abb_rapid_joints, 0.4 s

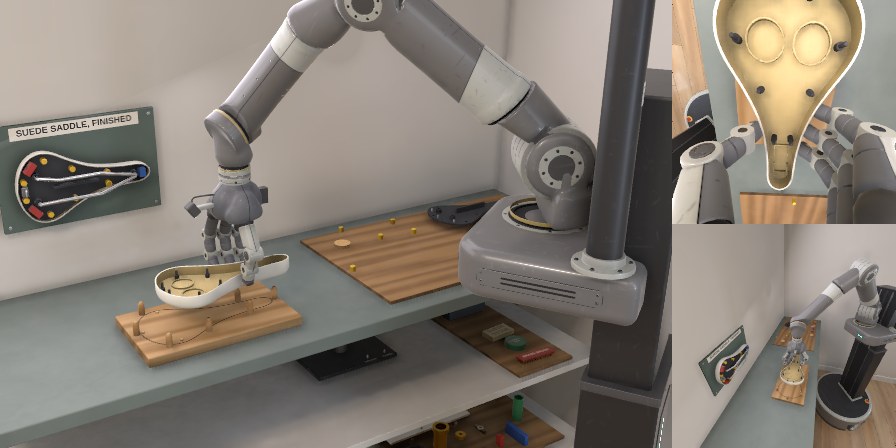R joints -26 43 -24 99 11 50 6, 627 72 109, 1 0 -100, 86 -51 0, 51, tips 0 -39 175, 30 46 178, 0 35 178, -30 29 178. Torso joints 862. Base. Camera -241 1350 803, 42 -83 -37, -89 -46 -1
MoveAbsJ [-25.6,43.2,-24.4,98.5,11.4,50.4,6.5], vmax, fine, tool0;
g_MoveTo 50.8;
Set_thumb [0.0,-39.1,175.5];
Set_index [30.3,46.0,178.0];
Set_middle [0.0,35.1,177.8];
Set_ring [-30.3,29.5,177.9];
Set_torso [861.9];
Set_base [0.0,0.0,0.0];

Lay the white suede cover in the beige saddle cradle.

MoveAbsJ [-28.4,46.8,-25.1,94.3,14.1,51.3,7.7], vmax, fine, tool0;
g_MoveTo 36.2;
Set_thumb [0.0,-20.7,171.0];
Set_index [30.3,35.6,176.9];
Set_middle [0.0,24.5,175.6];
Set_ring [-30.3,17.9,175.0];
Set_base [0.2,0.0,0.0];
